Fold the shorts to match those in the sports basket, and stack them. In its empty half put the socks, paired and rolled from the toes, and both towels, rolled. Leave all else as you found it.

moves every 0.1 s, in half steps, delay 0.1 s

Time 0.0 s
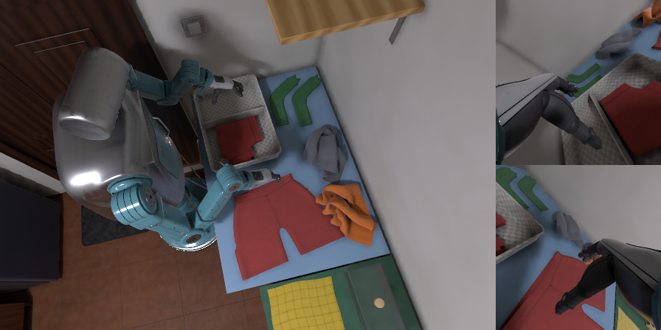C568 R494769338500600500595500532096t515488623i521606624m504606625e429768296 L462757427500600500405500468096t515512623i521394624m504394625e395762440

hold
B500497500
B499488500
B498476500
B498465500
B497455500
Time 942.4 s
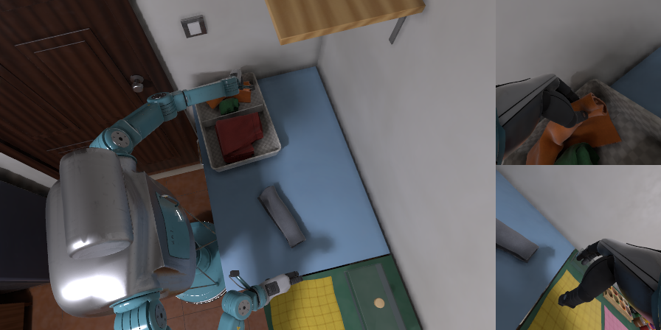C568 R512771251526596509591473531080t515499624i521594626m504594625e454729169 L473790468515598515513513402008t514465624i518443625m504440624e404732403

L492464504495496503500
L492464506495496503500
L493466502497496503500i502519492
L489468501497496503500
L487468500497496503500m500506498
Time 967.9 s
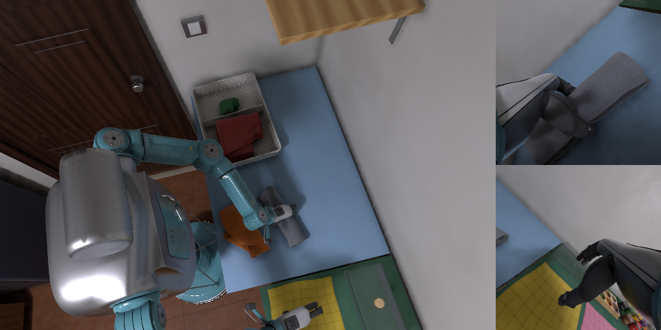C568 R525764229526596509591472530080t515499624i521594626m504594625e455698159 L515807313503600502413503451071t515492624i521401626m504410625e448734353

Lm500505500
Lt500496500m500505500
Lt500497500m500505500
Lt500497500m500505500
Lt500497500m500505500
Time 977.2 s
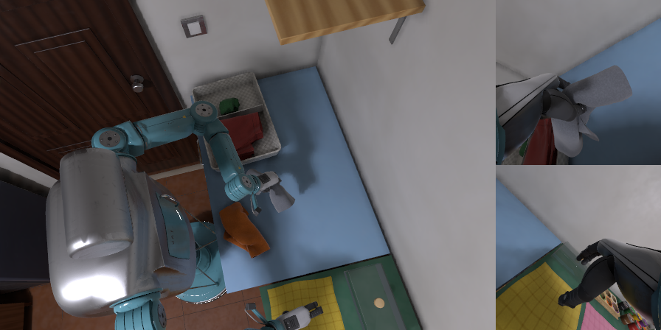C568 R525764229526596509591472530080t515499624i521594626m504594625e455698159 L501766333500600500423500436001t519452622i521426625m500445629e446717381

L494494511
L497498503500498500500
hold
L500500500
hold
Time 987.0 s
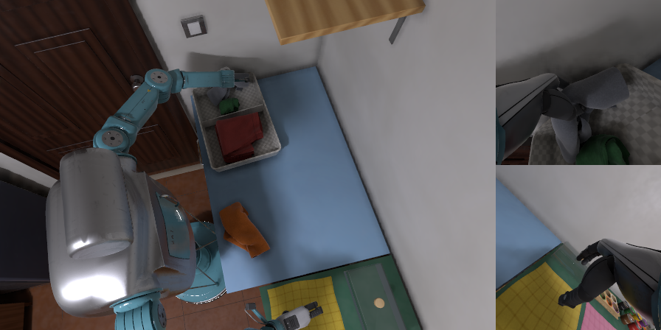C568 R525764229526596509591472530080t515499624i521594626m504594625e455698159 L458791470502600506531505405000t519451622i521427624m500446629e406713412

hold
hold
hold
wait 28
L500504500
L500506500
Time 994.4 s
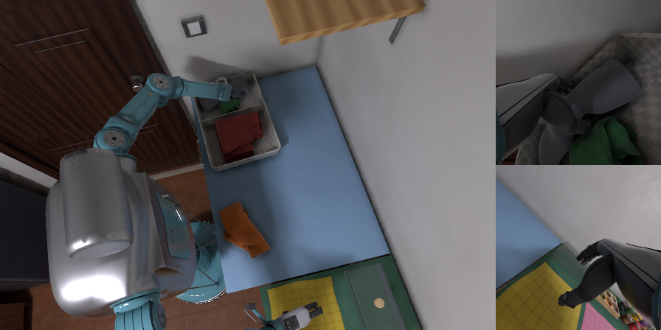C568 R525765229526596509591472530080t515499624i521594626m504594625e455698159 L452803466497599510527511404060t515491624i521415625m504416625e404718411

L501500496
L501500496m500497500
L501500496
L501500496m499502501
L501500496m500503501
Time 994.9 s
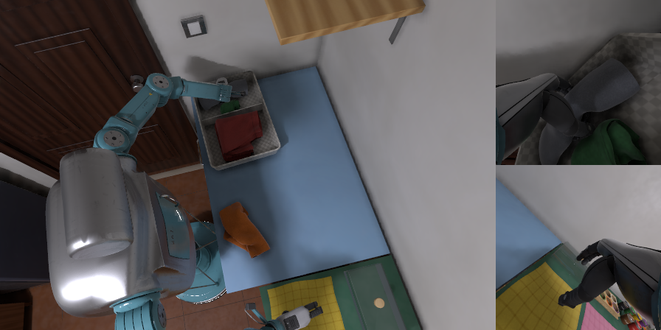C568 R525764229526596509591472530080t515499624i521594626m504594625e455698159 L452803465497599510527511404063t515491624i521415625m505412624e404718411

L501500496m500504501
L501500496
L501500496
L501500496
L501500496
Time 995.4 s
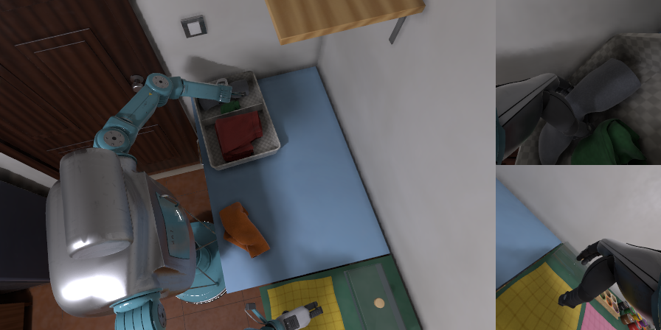C568 R525764229526596509591472530080t515499624i521594626m504594625e455698159 L452803464497599510527510404060t515491624i521415625m504416625e404717411

L501500496
L501500496
L501500496
L501500496
L501498498
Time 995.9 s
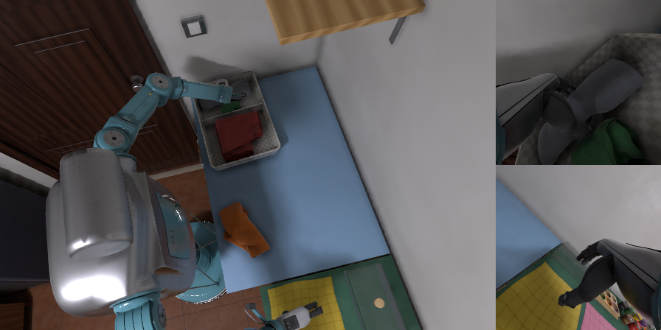C568 R525764229526596509591472530080t515499624i521594626m504594625e455698159 L453803463497599510527510404060t515491624i521415625m504416625e404717411

L500494500
L500490500
L500490500
L500494500
hold
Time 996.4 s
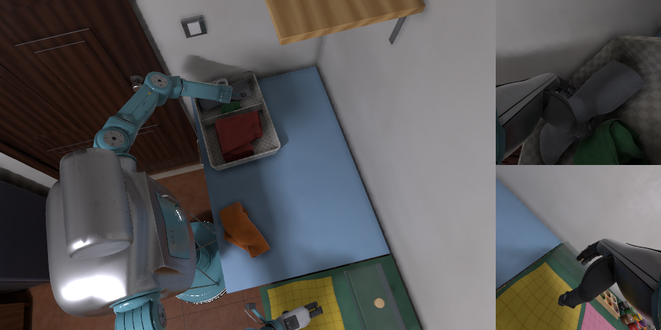C568 R525764229526596509591472530080t515499624i521594626m504594625e455698159 L453801463497599510527510404060t515491624i521415625m504416625e403716412

hold
L500494500t500503500i500497500m500497500
L500486500
L503478499
L503472499
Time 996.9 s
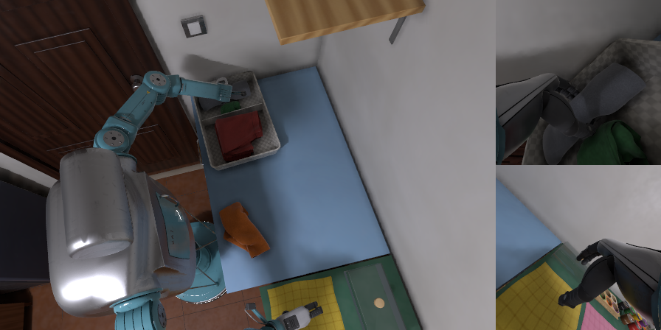C568 R525764229526596509591472530080t515499624i521594626m504594625e455698159 L453799463497599510527511404065t515493624i521413625m504413625e402715412

L503468499
L501468498
L501470496498500499500
L501468498496500499500
L503468497
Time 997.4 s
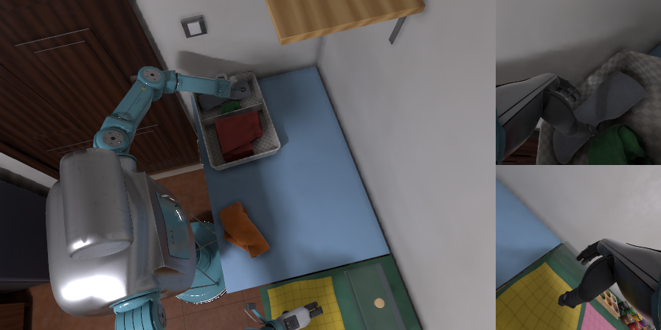C568 R525764229526596509591472530080t515499624i521594626m504594625e455698159 L453790462498600509527509404066t515494624i521413625m504413625e399711414

L503468497498500499500
L504470495497500497500
L504472495
L502474492498502499500
L506476489498504499500
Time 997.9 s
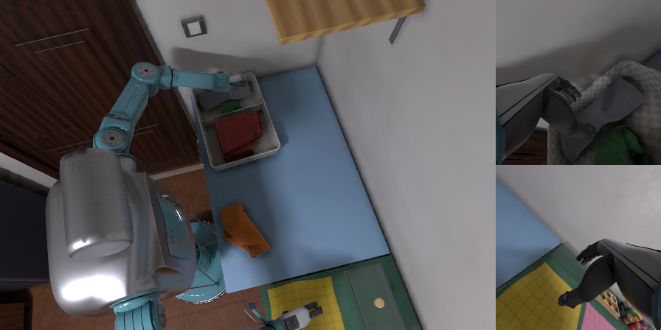C568 R525764229526596509591472530080t515499624i521594626m504594625e455698159 L454783461500600507527507404066t515494624i521413625m504413625e396708415

L504478487499504497500
L507478485499504497500
L507480483499504497500
L509480480
L507480477498504499500
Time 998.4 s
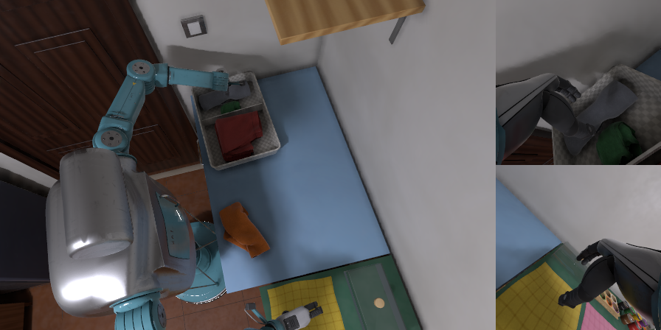C568 R525764229526596509591472530080t515499624i521594626m504594625e455698159 L456777457502600506523506403066t515494624i521413625m504413625e393705416

L508482475498504499500
L509484473499504497500
L512484470499504497500e499488502
L512484470
L512486470498504499500
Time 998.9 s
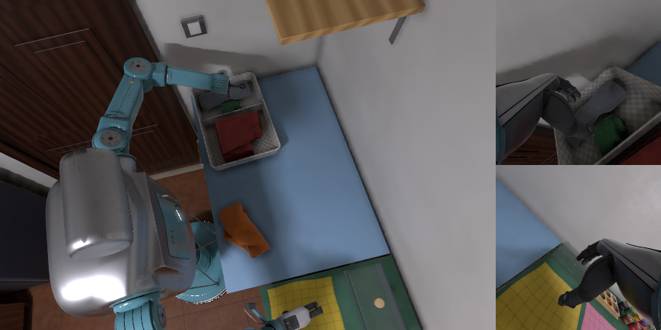C568 R525764229526596509591472530080t515499624i521594626m504594625e455698159 L458773450503600505520505402066t515494624i521413625m504413625e392703417

L509492473
L507494479498502499500
hold
L501500496
hold
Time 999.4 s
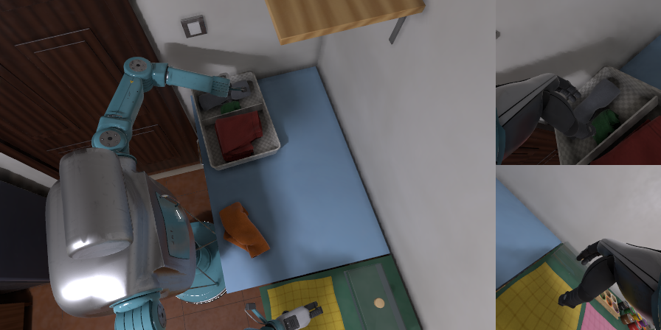C568 R525764229526596509591472530080t515499624i521594626m504594625e455698159 L460771445504600504518503402066t515494624i521413625m504413625e393703417

hold
R498502506499500502500t500507500i500495500m500494500 L505494483500506500500t500495500i500505500m500505500
R496502511t500513500i500489500m500488500 L512488462500512500500
R492504518499500504500t500513500i500489500m500488500 L518482437497518501500t500495500i500505500m500505500
R490506524498500506500t500512500i500489500m500489500 L523480421497522503500t500495500i500505500m500505500
R489508528498500506500t500503500i500499500m500499500 L524480413497526503500t500496500i500505500m500505500
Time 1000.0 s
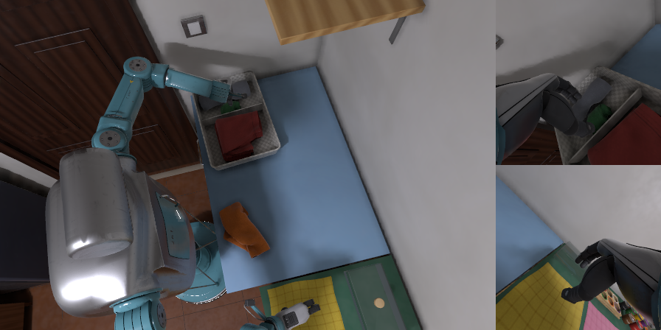C568 R523765232524597508592475531058t515511624i521584626m504583625e454702159 L463768435504600503509502400056t515489624i521418625m504418625e393702417

R488510530498500506500t500511500i500494500m500497500 L524482413497528503500t500496500i500504500
R488510530498500508500t500502500i500496500m500497500 L522486412495526503500t500498500m500501500e521498498
R488510532498500508500t500505500i500494500m500497500 L520490412495526503500t501491499i500506499m500503499e524500497
R486512531498500506500t501514497i500489498m500492499 L519492414497526503500t500499500i500501500m500501500e529504495
R486510531498500506500t500498500i500500499m500499500 L517494413497526503500t500494500i500504500m500503500e532506493
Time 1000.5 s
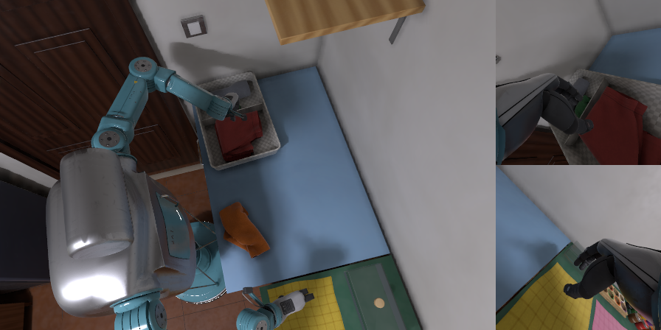C568 R520768240518598506593481531043t515519624i521576626m504578625e456714163 L469764412502600499484500401043t515482624i521425625m504423625e397703416

R485512533498500506500i500503500 L515496413497526503500t500503501i500498501m500499501
R485512533498500506500m500503501 L515498413495526503500t500502500
R483512534498500508500 L515500414495528503500
R483512534497500510500 L513502414495530503500
R484514537497500510500 L512508411497530503500
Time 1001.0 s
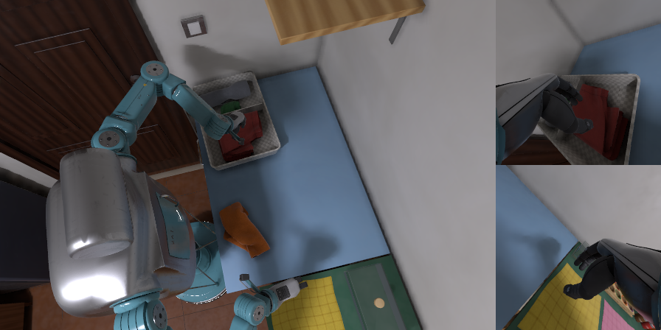C568 R515771248512599504594487531046t515516624i521577625m504577625e458725169 L473763389499600497461496408045t515483624i521423626m504423626e407705414

R483514539497500510500 L510512409496532505500e546512481
R481514538497500510500 L507516408494532504500e545514479
R480514538497500510500 L502520408494532504500e543516476
R479518539496500511500 L500526408494532504500e542524474
R480518542497500510500 L500526410495532503500e541526469
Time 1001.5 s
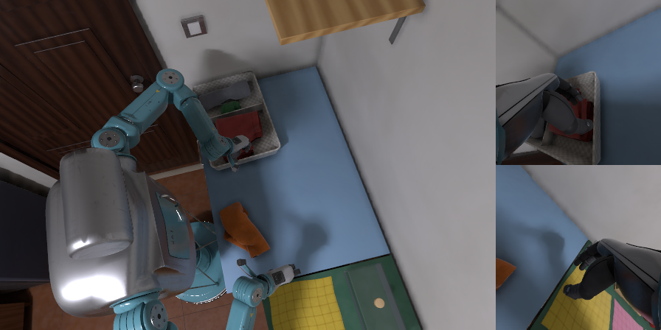C568 R510775258503600501595496531046t515516624i521577625m504577625e462735179 L475767365494600494436491423045t515483624i521423626m504423626e418710408

R478520543497498510500 L496528413495532503500e539524469
R476520541497500510500 L495530417495532503500e538522468
R476524541496500511500 L494534420494530504500e534524467
R478526543496500511500 L493538424494528504500
R476532543496500511500 L490544427496526505500
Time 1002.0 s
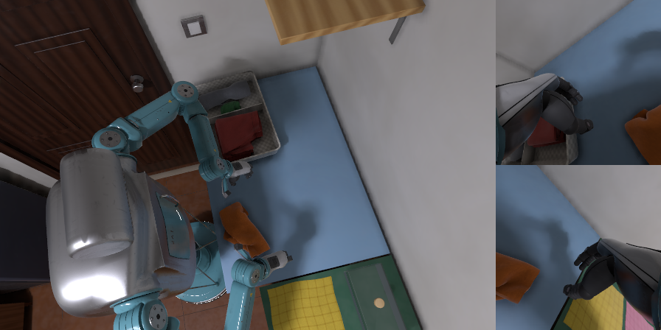C568 R504781269494600498595507532046t515516624i521577625m504577625e465744191 L474776342488599493418486445045t515483624i521423626m504423626e429716400

R476538543496500511500 L488552431496524505500
R475544545496500513500 L487560435496524505500
R475548545496500513500 L485564441496522505500
R478542535497500510500 L486556453496518505500e512526470
R484530524498500506500 L488542467497514503500
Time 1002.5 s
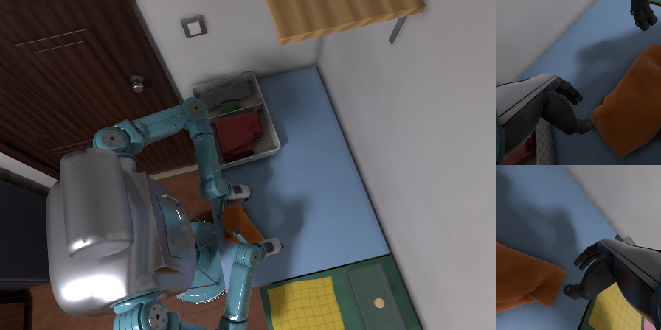C568 R496792281482598493593519531046t515516624i521577625m504577625e464752206 L470792324481598493408480466045t515483624i521423626m504423626e435727388

R492516512 L493522481
R496506505 L498508493500502500500
hold
hold
R497504503501500503500 L497504503
R495512509 L496510505
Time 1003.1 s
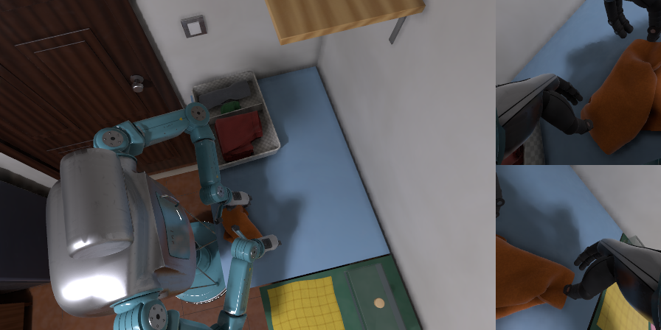C568 R495795282481598493593520531046t515516624i521577625m504577625e464753207 L469795322480598493407479469045t515483624i521423626m504423626e436728387

R495520509 L497520503
R496526505 L497526501
R499528502 L497530501
R500530500 L500530500
R500528500 L500526500
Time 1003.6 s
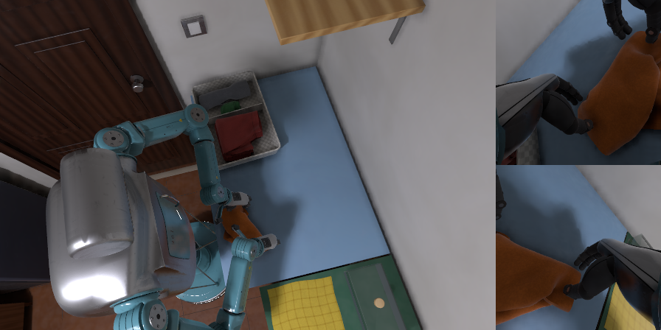C568 R494800284480598494593521531046t515516624i521577625m504577625e462754208 L469800323480598493407479469045t515483624i521423626m504423626e434731386

R500522500 L500520500
L500512500
L500504500
R501500498
hold
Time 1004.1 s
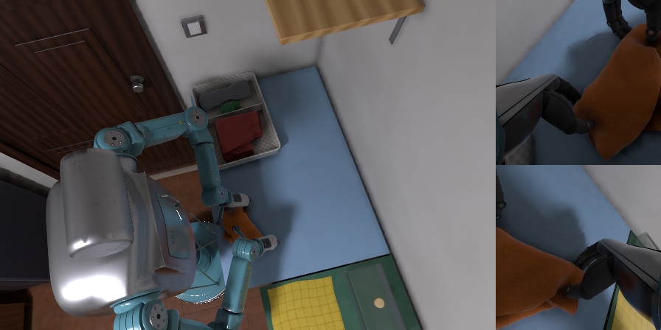C568 R494804284480598494593521531046t515516624i521577625m504577625e461755209 L469804322480598493407479469045t515483624i521423626m504423626e433733386

hold
hold
R500502500 L500502500
L500504500
L498506499
R500502500
